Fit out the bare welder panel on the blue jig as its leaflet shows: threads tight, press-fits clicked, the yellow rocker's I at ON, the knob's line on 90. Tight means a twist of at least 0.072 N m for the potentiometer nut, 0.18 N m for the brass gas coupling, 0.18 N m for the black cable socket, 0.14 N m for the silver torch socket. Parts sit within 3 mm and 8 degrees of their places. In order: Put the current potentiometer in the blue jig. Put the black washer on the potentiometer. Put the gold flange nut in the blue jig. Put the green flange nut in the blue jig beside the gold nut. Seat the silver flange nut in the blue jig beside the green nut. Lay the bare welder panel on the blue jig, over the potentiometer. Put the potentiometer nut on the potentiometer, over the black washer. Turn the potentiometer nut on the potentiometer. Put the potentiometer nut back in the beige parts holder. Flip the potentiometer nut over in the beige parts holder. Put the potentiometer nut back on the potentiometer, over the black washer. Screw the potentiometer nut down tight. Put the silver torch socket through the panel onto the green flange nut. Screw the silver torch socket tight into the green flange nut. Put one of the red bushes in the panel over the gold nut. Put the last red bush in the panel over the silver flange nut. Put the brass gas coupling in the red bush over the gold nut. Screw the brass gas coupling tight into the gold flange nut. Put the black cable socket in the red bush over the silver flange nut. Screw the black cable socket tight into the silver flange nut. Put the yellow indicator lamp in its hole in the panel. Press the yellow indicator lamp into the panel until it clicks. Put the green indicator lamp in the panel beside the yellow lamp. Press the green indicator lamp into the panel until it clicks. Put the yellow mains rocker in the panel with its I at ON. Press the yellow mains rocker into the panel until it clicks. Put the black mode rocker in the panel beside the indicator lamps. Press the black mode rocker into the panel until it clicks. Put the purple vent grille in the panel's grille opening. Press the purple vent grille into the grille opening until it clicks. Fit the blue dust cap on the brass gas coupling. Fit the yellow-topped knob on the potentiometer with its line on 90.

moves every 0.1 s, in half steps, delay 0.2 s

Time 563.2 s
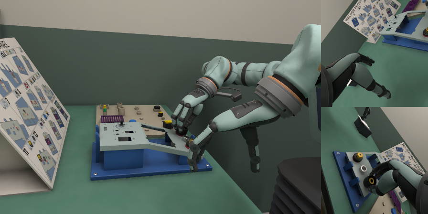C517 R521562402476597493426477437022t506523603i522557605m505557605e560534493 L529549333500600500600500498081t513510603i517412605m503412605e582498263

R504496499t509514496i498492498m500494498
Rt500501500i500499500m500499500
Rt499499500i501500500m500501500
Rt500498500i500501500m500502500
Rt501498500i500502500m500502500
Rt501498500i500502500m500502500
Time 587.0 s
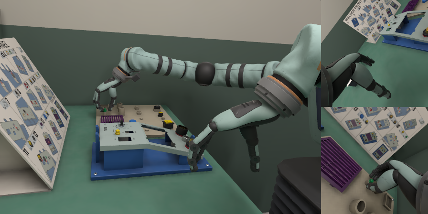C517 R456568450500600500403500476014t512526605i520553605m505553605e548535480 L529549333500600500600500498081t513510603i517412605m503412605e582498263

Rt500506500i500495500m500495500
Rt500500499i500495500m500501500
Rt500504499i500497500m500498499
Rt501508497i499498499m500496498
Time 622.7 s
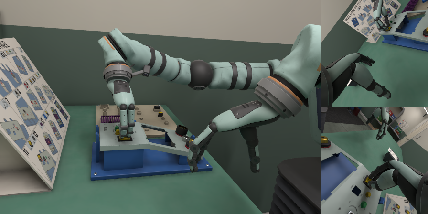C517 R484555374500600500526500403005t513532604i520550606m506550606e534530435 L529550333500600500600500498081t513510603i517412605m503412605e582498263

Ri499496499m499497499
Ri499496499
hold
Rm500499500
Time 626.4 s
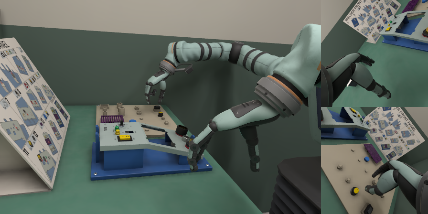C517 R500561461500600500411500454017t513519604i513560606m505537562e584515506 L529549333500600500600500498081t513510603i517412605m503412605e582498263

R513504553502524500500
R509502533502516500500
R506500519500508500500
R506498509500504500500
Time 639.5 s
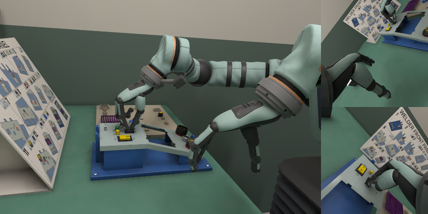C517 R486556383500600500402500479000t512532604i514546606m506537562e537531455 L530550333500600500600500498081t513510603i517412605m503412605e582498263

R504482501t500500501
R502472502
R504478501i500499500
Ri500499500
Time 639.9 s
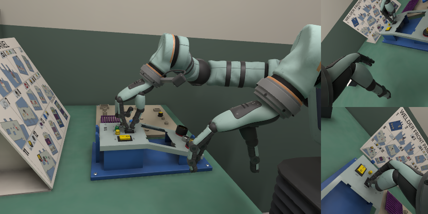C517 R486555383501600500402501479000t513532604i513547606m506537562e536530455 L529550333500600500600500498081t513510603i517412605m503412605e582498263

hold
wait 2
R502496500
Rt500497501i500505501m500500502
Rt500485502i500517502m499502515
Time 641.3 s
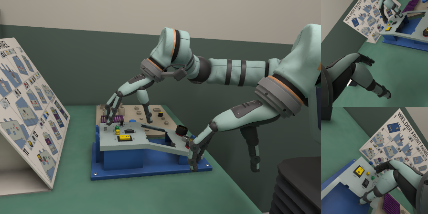C517 R486552383501600500402501479081t512491604i519588605m505585606e536529455 L529549333500600500600500498081t513510603i517412605m503412605e582498263

R482502553
R472506573
R467508586500498500500
R468512592
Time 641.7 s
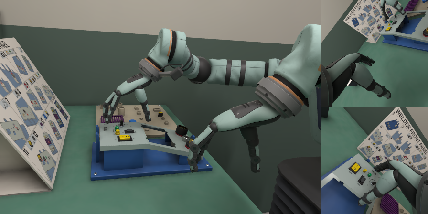C517 R484553389501600500402501479081t512490603i520589604m506590605e537529459 L529549333500600501600500498081t513510603i517412605m503412605e582498263

R467518590500498502500
R465522589
R467522586
R473520577500500500500
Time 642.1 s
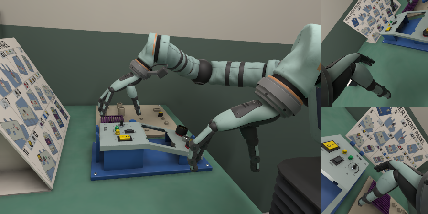C517 R476556408500600500403500477081t512490603i520589604m506590606e543532471 L529549333500600500600500498081t513510603i517412605m503412605e583498263

R478516564
R486510544
R493504526500498502500
R497502513
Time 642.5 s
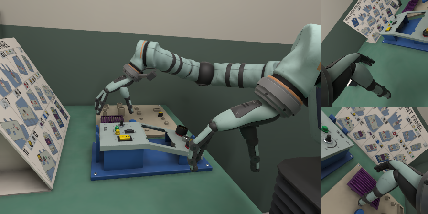C517 R470561424501600500403500477081t512490603i520589604m506590606e547535478 L529549333500600500600500498081t513510603i517412605m503412605e583498263

R499500506500500500500
R500498502
hold
hold
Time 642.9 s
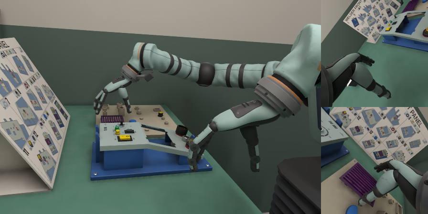C517 R468563429500600500403500476081t512490603i520589604m506590606e548536479 L529549333500600500600500498081t513510603i517412605m503412605e582498263

hold
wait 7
R503510493
R502524489
R502526491
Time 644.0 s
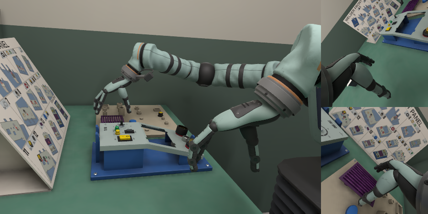C517 R467563429500600500403500476081t512490603i520589604m506590606e548536479 L529549333500600500600500498081t513510603i517412605m503412605e582498263

R504522497
R502514500
R502508500
hold
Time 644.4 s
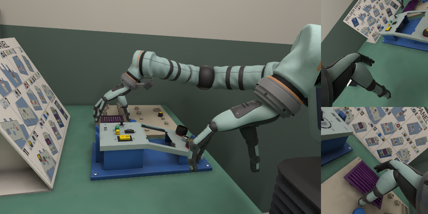C517 R467569428500600500403500476081t512490603i520589604m506590606e548539478 L529549333500600500600500498081t513510603i517412605m503412605e582498263

hold
hold
Rt500510501i500495501m500494500
Ri500489501m500489500
Ri500486501m500489500
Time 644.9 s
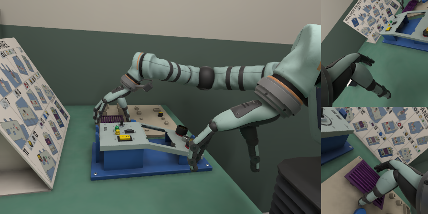C517 R467570428500600500403500476081t512490603i520589604m506590606e548539478 L529549333500600500600500498081t513510603i517412605m503412605e582498263

Rt500506500i500495500m500490500
Rt500503501i500501500m500501500
Rt500511501i500498501m500498500
Rt501519501i499492501m500494500
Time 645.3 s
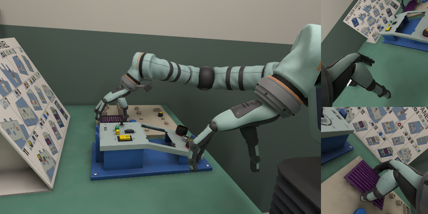C517 R467570428500600500403500476070t513498604i520580605m506580606e548539478 L529549333500600500600500498081t513510603i517412605m503412605e582498263

Rt501523500i499488501m499490500
Rt501521500
R502492500
R502488500
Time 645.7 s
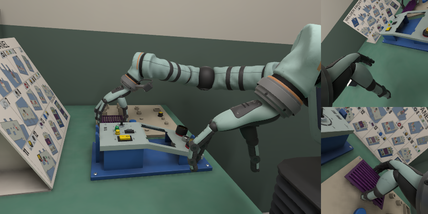C517 R467570428500600500403500476068t513500605i520580605m505581606e548539478 L529549333500600500600500498081t513510603i517412605m503412605e582498263

R502486502
R516474487501500504500t501518498i500490500m500491499
R538452464500500508500
R554438446496500511500
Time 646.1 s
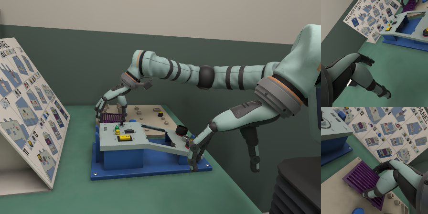C517 R468568427500600500403500476060t512505605i520578606m505578606e548538478 L529550333500600500600500498081t513510603i517412605m503412605e582498263

R563434438497500513500
R568444433497500513500
R571464426496500511500
R574486422496500511500
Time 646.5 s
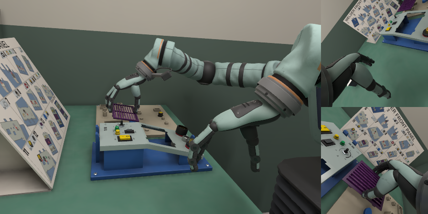C517 R479555416490600498403490476060t512504605i520577606m505577605e549534480 L529549333500600500600500498081t513510603i517412605m503412605e582498263

R577504419497500513500
R572512424497498513500
R566512433496498511500
R553508448497500507500
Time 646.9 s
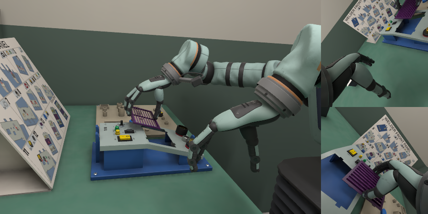C517 R493554401482598496404481477061t512504605i520577606m505577605e546534477 L529549333500600500600500498081t513510603i517412605m503412605e582498263

R534504467499500504500t502520499
R520502480498500502500
R512500489
hold
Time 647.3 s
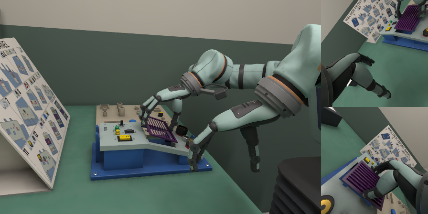C517 R504556389475597494406474477060t512504605i520577606m505577605e543536470 L529549333500600500600500498081t513510603i517412605m503412605e582498263

hold
hold
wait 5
R498502498496500491500
R494506499492500483500
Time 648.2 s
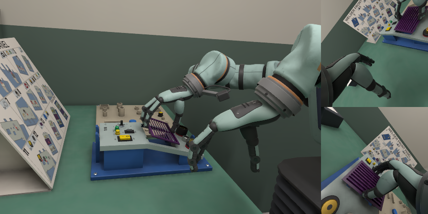C517 R505557388475597494406474477060t512504605i520577606m505577605e542537469 L529549333500600500600500498081t513510603i517412605m503412605e582498263

R496506499494500489500
R500504500
hold
hold
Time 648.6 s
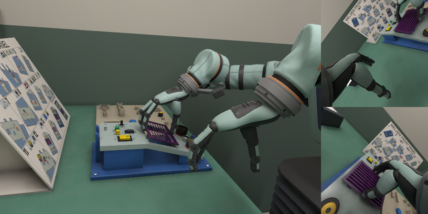C517 R504558387483598490404481478060t512504605i520577606m505577605e542537469 L529549333500600500600500498081t513510603i517412605m503412605e582498263

R502498500
hold
Rt503520498i498492500
hold
Rt501510500i499496500m500496500
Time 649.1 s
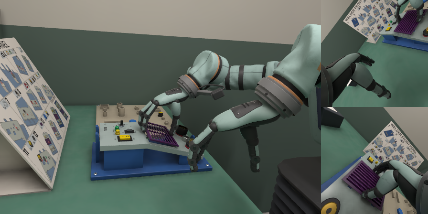C517 R504559387483598490404481478060t512504605i520577606m505577605e542538469 L529549333500600500600500498081t513510603i517412605m503412605e582498263

Rt499500500i501499500m500499500
Rt499499500i501500500m500501500
Rt499498500i501501500m500502500
Rt499497500i500503500m500503500
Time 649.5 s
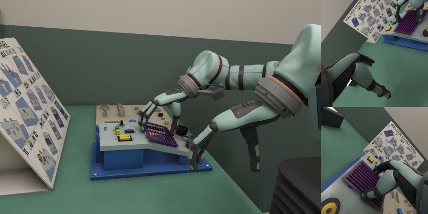C517 R504559387483598490404481478062t513503605i520578605m505577605e542538469 L529549333500600500600500498081t513510603i517412605m503412605e582498263

Rt499491500i500509500m500508500
Rt500491499i500506500m500508500
Rt500493499i500505500
hold
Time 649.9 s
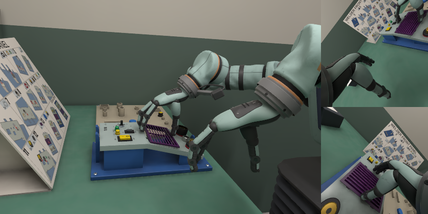C517 R504559387483598490404481478069t512499605i520582605m505581605e542538469 L529549333500600500600500498081t513510603i517412605m503412605e582498263

hold
R504496501
R504492501
R506488501503500505500
R509490502507498513500
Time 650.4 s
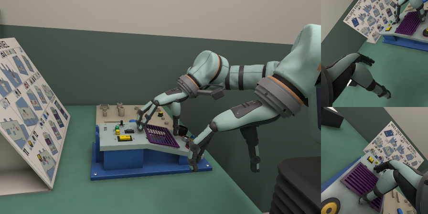C517 R504559387483598490404481478081t512492604i520587605m505587605e542538469 L529549333500600500600500498081t513510603i517412605m503412605e582498263

R509492502507498515500
hold
hold
hold
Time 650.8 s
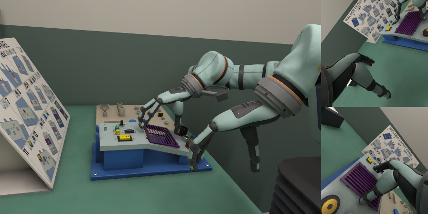C517 R505557388476597493406475476081t512492604i520587605m505587605e542537469 L529549333500600500600500498081t513510603i517412605m503412605e582498263

hold
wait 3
R502504500
R504512499500502500500
R504510499
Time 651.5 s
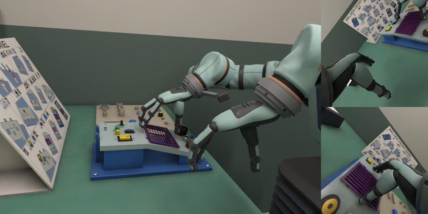C517 R505557388475597494406474476081t512492604i520587605m505587605e542537469 L529549333500600500600500498081t513510603i517412605m503412605e582498263

R500506500
R498500500
R498496500
R496494501
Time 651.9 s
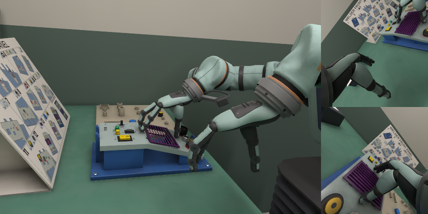C517 R505560387475597494406474477081t512492604i520587605m505587605e542539469 L529549333500600500600500498081t513510603i517412605m503412605e582498263

hold
R498496500
R498496500
R498496498
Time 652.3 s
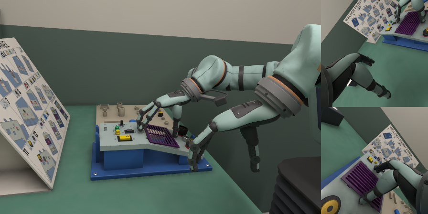C517 R503559387475597494406474477081t512492604i520587605m505587605e542539469 L529549333500600500600500498081t513510603i517412605m503412605e582498263

hold
R500496500
hold
R504494501
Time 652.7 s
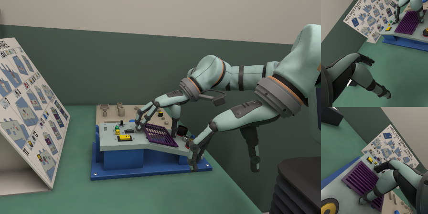C517 R503559387475597494406474477081t512492604i520587605m505587605e542539468 L529549333500600500600500498081t513510603i517412605m503412605e582498263

R509492502
R509490502
R509488502
R509490502
R507492503
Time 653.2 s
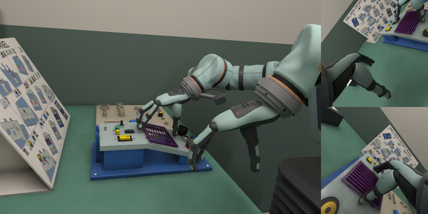C517 R503559387475597494406474477081t512492604i520587605m505587605e542538469 L529549333500600500600500498081t513510603i517412605m503412605e582498263

R504494501
hold
hold
hold
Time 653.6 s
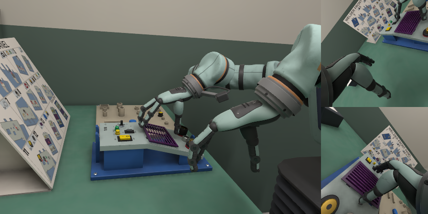C517 R504557388475597494406474477081t512492604i520587605m505587605e542537469 L529549333500600500600500498081t513510603i517412605m503412605e582498263

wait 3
Rt500508501i500495500m500495500
Rt500512501i500490500m500489500
Rt500511500i500489500m500488500
Rt500503500i500497500m500495500
Rt500502500i500497500m500496500
Rt500509500i500495500m500495500
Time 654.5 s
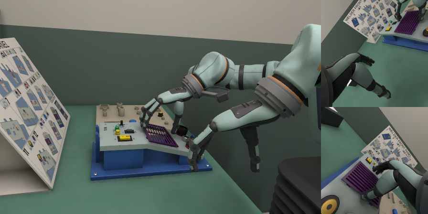C517 R504557388475597494406474477066t513501605i520579606m505580605e542537469 L529549333500600500600500498081t513510603i517412605m503412605e582498263

R502498500t500502500i500499500m500498500
R502500500498500502500t500505500i500498500m500497500
R502502500t500497500i500501500m500501500
R500502502
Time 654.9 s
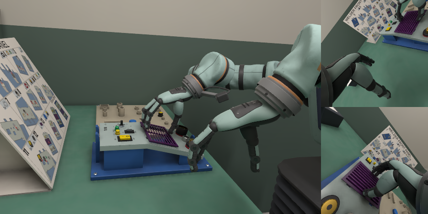C517 R504557388475597494406474477052t513508605i520573606m505573605e542537469 L529549333500600500600500498081t513510603i517412605m503412605e582498263

R500502502m500502500
R502502500
R502500500500502500500
R502498500500504500500
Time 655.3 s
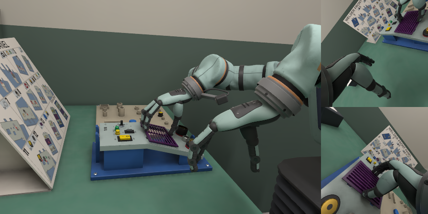C517 R504559388474596493406473477056t512505605i520574606m505574605e543538469 L529549333500600500600500498081t513510603i517412605m503412605e582498263

R500498500498506498500
R500498500498506498500
R502498502500504500500
R502500502500500500500
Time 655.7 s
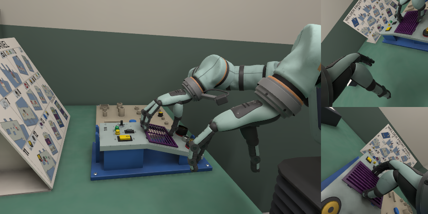C517 R504559388474596493406473480056t512505605i520574606m505574605e542538468 L529549333500600500600500498081t513510603i517412605m503412605e582498263

R502500500500498500500
R500502500500498500500t500502500i500499500m500498500
R500506500t501507500i500496500m500495500
R500508500t501513500i499494500m500493500
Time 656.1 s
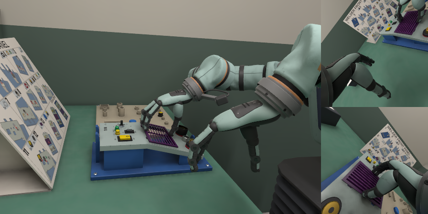C517 R504559388474596493406473481056t512505605i520574606m505574605e542538468 L529549333500600500600500498081t513510603i517412605m503412605e582498263

R500510500502498498500t501511500
R498512500t500508500i500497500m500495500
R496514501t500506500i500498500m500496500
R496518499t500505500
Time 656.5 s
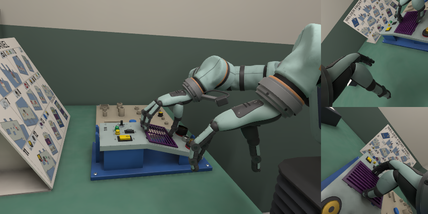C517 R504559388473596494406472480055t513506605i520573606m505573605e542539468 L530549333499600500600501498081t513510603i517412605m503412605e582498263

Ri500499500m500497501
Rt500505500
Rt500504500m500498501
Rt500503500
